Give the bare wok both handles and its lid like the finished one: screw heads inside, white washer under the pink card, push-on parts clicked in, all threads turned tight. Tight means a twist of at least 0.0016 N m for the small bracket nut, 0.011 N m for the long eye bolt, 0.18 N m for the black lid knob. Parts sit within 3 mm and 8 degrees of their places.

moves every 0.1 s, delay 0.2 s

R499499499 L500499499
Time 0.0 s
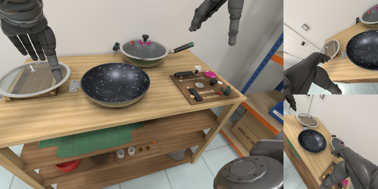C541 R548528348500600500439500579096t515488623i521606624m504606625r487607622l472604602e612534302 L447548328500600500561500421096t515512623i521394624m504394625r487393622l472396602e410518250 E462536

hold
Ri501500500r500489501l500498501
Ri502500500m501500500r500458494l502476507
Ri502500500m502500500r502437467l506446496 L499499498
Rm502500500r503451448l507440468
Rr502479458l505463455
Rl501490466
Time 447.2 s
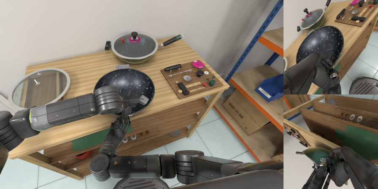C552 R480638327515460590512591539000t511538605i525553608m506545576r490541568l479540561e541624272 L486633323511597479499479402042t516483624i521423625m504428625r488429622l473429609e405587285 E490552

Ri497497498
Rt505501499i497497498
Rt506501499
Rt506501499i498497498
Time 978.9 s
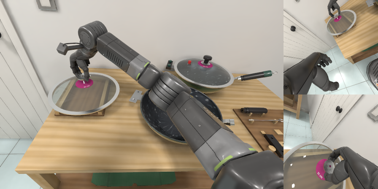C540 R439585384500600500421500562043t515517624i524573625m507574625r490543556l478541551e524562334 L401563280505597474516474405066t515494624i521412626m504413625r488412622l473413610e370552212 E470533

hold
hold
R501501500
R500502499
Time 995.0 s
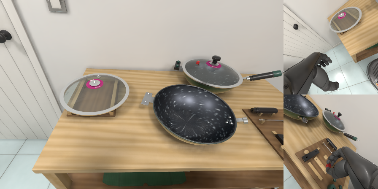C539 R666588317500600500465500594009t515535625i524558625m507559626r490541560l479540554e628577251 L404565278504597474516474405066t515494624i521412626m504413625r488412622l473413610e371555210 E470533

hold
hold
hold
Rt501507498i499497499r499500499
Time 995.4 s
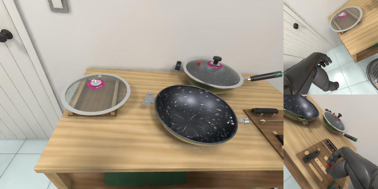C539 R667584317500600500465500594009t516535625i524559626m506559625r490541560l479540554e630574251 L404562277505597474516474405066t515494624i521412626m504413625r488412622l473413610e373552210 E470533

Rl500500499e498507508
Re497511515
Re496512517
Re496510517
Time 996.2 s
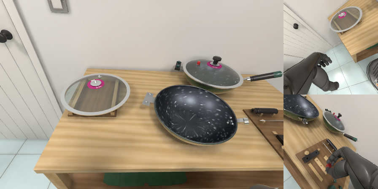C539 R664585317500600501465499594009t516535625i523559626m506559625r490541559l478540553e627581258 L403563275505597474517474405066t515494624i521412626m504413625r488412622l473413610e371553207 E470533

R468494512508498503500
R460493515510498505500
R455492517512498506500t499507498
R453491517513497506500i500496499r500501499
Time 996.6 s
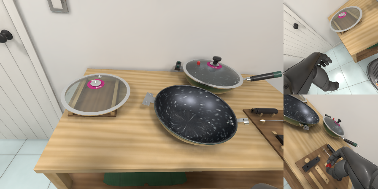C539 R657583321497600509464491593009t516535625i523559626m506559625r490541559l478540553e626586258 L404563277505597474516474405066t515494624i521412626m504413625r488412622l473413610e372552209 E470533

R452491517513497506500t500508498
R453492517512497506500r500501499l501501499
R453492517512497506500
R453492517512497506500m500496498r500500499
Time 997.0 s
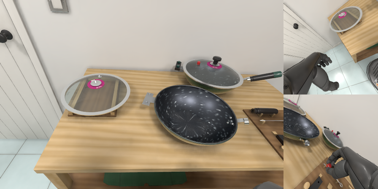C539 R638580328489596526462472588009t515535624i524558626m506559625r490542559l478540553e620597260 L404563277505597474516474405066t515494624i521412626m504413625r488412622l473413610e372552209 E470533

R453493517511498505500
R453494518509498504500
R453495518508497504500
R453496518506497503500
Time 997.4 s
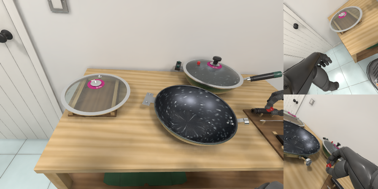C539 R616577336480589541461455580009t515535625i524558626m506559625r490542558l479541552e611607262 L403564275505597474517474405066t515494624i521412626m504413625r488412622l473413610e371553207 E470533

R452497518504497503500
R452498519503497502500
R453498519503497502500
R453497518503498502500
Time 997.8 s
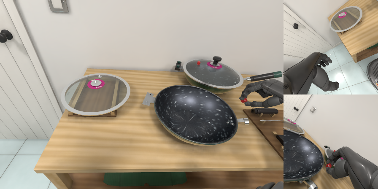C539 R596576344475585547460447574009t515535625i524558626m506559625r490542558l479541552e606612265 L403564275505597474517474405066t515494624i521412626m504413625r488412622l473413610e372553207 E470533

R452497518504498502500
R453497518504497502500
R454496518
R454493519501498501500
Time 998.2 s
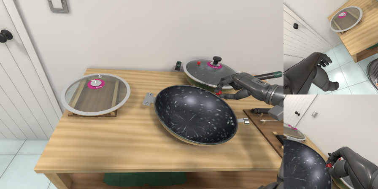C539 R576575352471582550459442571009t515535625i524558626m506559625r490542558l479541552e603614270 L403564275505597474517474405066t515494624i521412626m504413625r488412622l473413610e372553207 E470533

R453489519500498500500
R454486518498499498500
R455482518496500497500
R455479518495500497500
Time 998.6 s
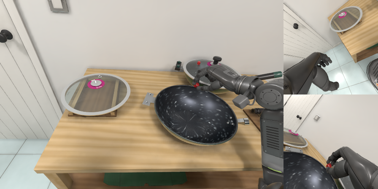C539 R556573360468581550457441568009t515535625i524558626m506559625r490542558l479541552e604610279 L403564275505597474517474405066t515494624i521412626m504413625r488412622l473413610e372553207 E470533

R458480517494500497500i499496499
R466484514495500497500
R472486512497500498500
R475487510497500498500e502455521
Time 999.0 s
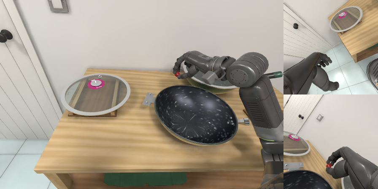C539 R537566367472586543454448572009t515535625i524558626m506559625r490542558l479541552e609590296 L403564275505597474517474405066t515494624i521412626m504413625r488412622l473413610e372553207 E470533

R477488510497501498500e491472524
R479488510497501499500
R478488510497500499500
R477489509497500498500
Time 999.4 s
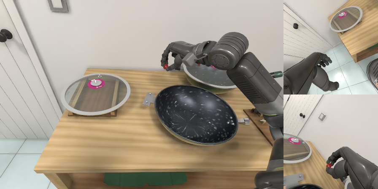C539 R527561371476589539452454575009t515535625i524558626m506559625r490542558l479541552e609572305 L403564275505597474517474405066t515494624i521412626m504413625r488412622l473413610e372553207 E470533

R469487512496500497500
R460485515495500497500
R454490517494500496500
R453499518494501496500
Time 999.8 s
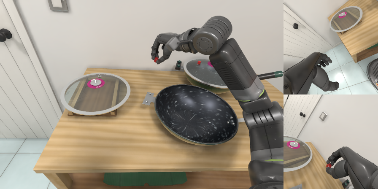C539 R516556375478591534451459577009t515535625i524558626m506559625r490542558l479541552e594573318 L403563275505597474517474405066t515494624i521412626m504413625r488412622l473413610e372552207 E470533

R454509517494501496500
R457517517493501496500
R458521517493501496500
R458522517494501496500
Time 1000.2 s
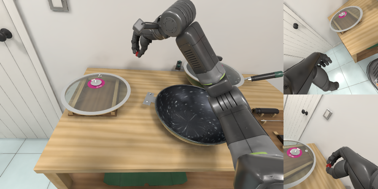C539 R497556383484595525449470581009t515535625i524558626m506559625r490542558l479541552e571570330 L403563275505596474517474405066t515494624i521412626m504413625r488412622l473413610e372552207 E470533

R458522517494501496500
R459522517494501496500
R458522517494501496500
R459523518493501497500
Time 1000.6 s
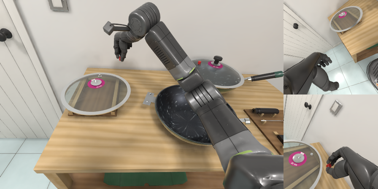C539 R479566389491598515449482584009t515535625i524558626m506559625r490542558l479541552e552569333 L403563275505597474517474405066t515494624i521412626m504413625r488412622l473413610e372552207 E470533

R460522517494501497500
R464521516495501497500
R472520512496501498500
R480522509497500499500i499496498m500497499
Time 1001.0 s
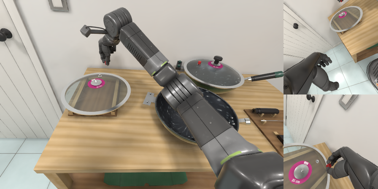C539 R462575396497600505449494586009t515535625i524558626m506559625r490542558l479541552e532563331 L403563275505597474517474405066t515494624i521412626m504413625r488412622l473413610e372552207 E470533

R490521505
R497517502500500500500
R502513501t500507498
R502508500t500505498i499497499m500498499
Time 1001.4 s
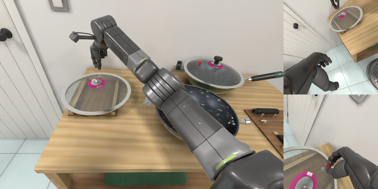C539 R452584400500600500449500586009t515535625i524558625m506559625r490542558l479541552e520559328 L403563275505597474517474405066t515494624i521412626m504413625r488412622l473413610e373552207 E470533

Rr500500501l500499501
R501500499
Rr500500501
hold
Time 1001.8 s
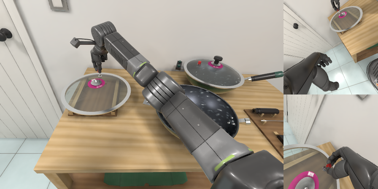C539 R452588400501600500449500586009t515535624i523558625m506559625r490542558l479541553e520561328 L403563275505597474517474405066t515494624i521412626m504413625r488412622l473413610e372552207 E470533

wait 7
R503499498
R504499498
hold
hold
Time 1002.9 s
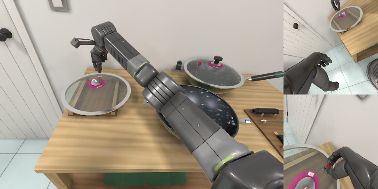C539 R452588400500600500449500586009t515535624i523558625m506559625r490542559l478540553e520562328 L403563275505597474517474405066t515494624i521412626m504413625r488412622l473413610e373552207 E470533

hold
R501500498
R502501497
R503503496
R503504496
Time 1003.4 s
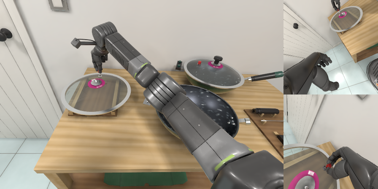C539 R453588400500600500449500586009t515535624i523558625m506559625r490542559l478540553e521562328 L403563275505597474517474405066t515494624i521412626m504413625r488412622l473413610e373552207 E470533

R502506497
R501506498
R501505499
R501504499
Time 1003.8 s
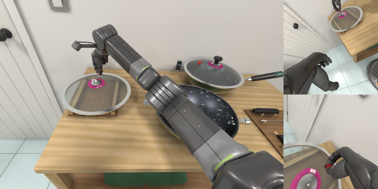C539 R453591399500600500449500586009t515535624i523558625m506559625r490542559l478540553e523565328 L403563275505597474517474405066t515494624i521412626m504413625r488412622l473413610e372552207 E470533

hold
Rt501507499m500497499
Rt501506499
hold
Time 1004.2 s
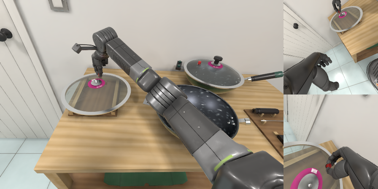C539 R453592399500600500449500586009t515535624i523558625m506560625r490542559l478540553e523566328 L403563275505597474517474405066t515494624i521412626m504413625r488412622l473413610e372552207 E470533

hold
Rt500503499i500499499m500498499
Rt499500500i500499500m500499500
Rt500499500i500501500m500501500
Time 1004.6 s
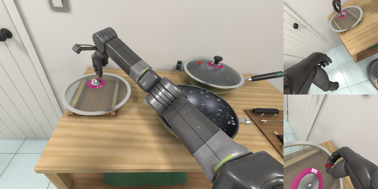C539 R453593399500600500449500586009t515535625i523558625m506560625r490542559l478540553e523566328 L403563275505597474517474405066t515494624i521412626m504413625r488412622l473413610e373552207 E470533

Rt500498500i500502500m500502500
Rt500498500i500502500m500503500
Rt500497500i500503500m500503500
Rt500494500i500506500m500505500r500500502l500500502
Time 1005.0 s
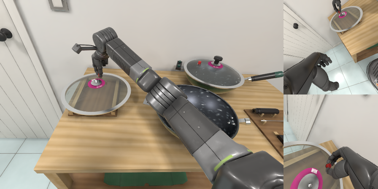C539 R453593399500600500449500586012t515533625i524560625m506561625r490542559l478540553e523566328 L403563275505597474517474405066t515494624i521412626m504413625r488412622l473413610e373552207 E470533

Rm500503500r500498503l501498503
Rr500498504l501498503
Rt500499500r500498503l501499503
Rr500500502
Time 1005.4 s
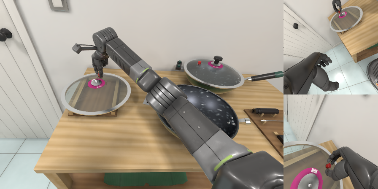C539 R453593399500600500449500586023t515528625i524565625m506566625r490541561l478540555e523566328 L403563275505597474517474405066t515494624i521412626m504413625r488412622l473413610e373552207 E470533

Rr500500502
Rr500500502l500500501
Rr500500502l500500501
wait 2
R501495499
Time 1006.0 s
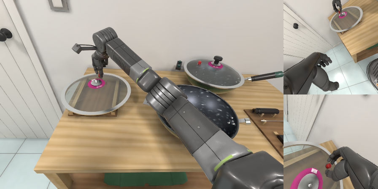C539 R453593399500600500449500586025t515527625i524566625m506566625r490540566l479539559e523566328 L403563275505597474517474405066t515494624i521412626m504413625r488412622l473413610e373552207 E470533

R501491499l500500501
R501486499
R502483499
R501480500
R501481499
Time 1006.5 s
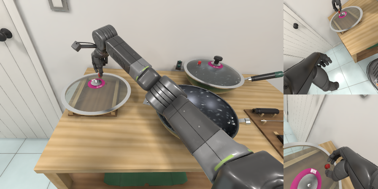C539 R453589399500600500449500586025t515527625i524566625m506566625r490540566l479539560e522563328 L403563275505597474517474405066t515494624i521412626m504413625r488412622l473413610e373552207 E470533

R501485499
R502489499
hold
hold
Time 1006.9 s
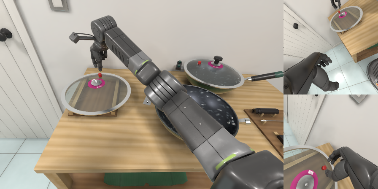C539 R453583399500600500449500586025t515527625i524566625m506566625r490540566l479539560e521560328 L403563275505597474517474405066t515494624i521412626m504413625r488412622l473413610e373552207 E470533

hold
R501498500t501501500i500501500
Rt515507499i501511501m501506502r500500501
Rt539524491i503535498m501529505r499500517l500499504
Rt549542477i503558486m500560496r496527548l497508529
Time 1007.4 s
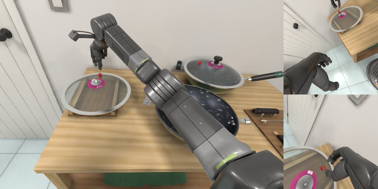C539 R453581399500600500449500586025t516527625i524567625m506566625r490540566l479539560e521559328 L403563275505597474517474405066t515494624i521412626m504413625r488412622l473413610e373552207 E470533

Rt534554462i501556476m498571479r493579545l487543544
Rt501556456i500539474r494597513l478573525
Rt488537470i500518484r496573482l484569497
R502499499t491515488i500504497m499509492r500523488l495536487
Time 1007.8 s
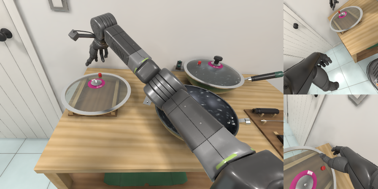C539 R453581399500600500449500586043t568568603i527624614m506626623r486570617l475549593e521559328 L403563275505597474517474405066t515494624i521412626m504413625r488412622l473413610e373552207 E470533

Rt500498503i497491510m499497502r500503498l500514489
Rt498485511i491461526m499456519r501480512l501498501
Rt489472514i491430526m500410503r504430510l506462513
Rt477461507i495423513m502409464r506408475l515428496
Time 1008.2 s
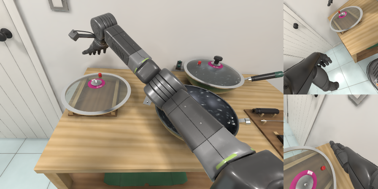C539 R453581399500600500449500586027t560602575i526638603m504648607r483637605l459617591e521559328 L403563275505597474517474405066t515494624i521412626m504413625r488412622l473413610e373552207 E470533

Rt468457495i499450501m502446454r506432450l516434469
Rt475470492r502475455l504463461
Rt487485496i500495499r501497481l505491476
Rt494496499i500496499m501499494r500500494l503499492
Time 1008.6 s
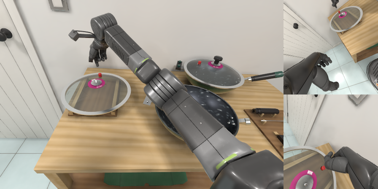C539 R453581399500600500449500586000t537562586i517557627m506546587r489543586l472547587e521559328 L403563275505597474517474405066t515494624i521412626m504413625r488412622l473413610e373552207 E470533

R501500499t498498499i500496499m501500495l502500495
R501503500l501501496
R502507501t499498499i500497499
R502511502t499499499
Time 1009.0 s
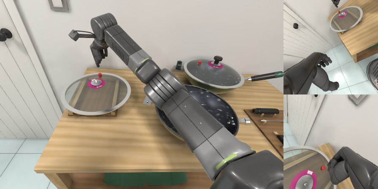C539 R453581399500600500449500586000t523546582i517550625m506543576r490540566l477538562e521559328 L403563275505597474517474405066t515494624i521412626m504413625r488412622l473413610e373552207 E470533

R502513502i500499500
R502512501
R502509500e502502500
R501505499
